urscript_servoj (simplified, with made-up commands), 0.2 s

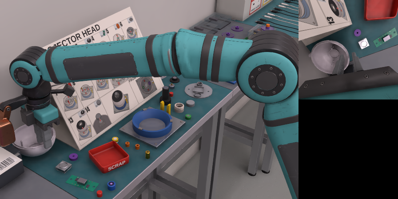R joints -27 20 84 0 76 -60, 765 356 66, 0 0 -100, -100 5 0, 24. Camera -72 837 803, 57 -61 -55, -73 -69 1
servoj([-0.4688, 0.3444, 1.4734, -0.0030, 1.3217, -1.0503])
rq_move(200)

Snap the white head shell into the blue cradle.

servoj([-0.4690, 0.3472, 1.4868, -0.0030, 1.3043, -1.0495])
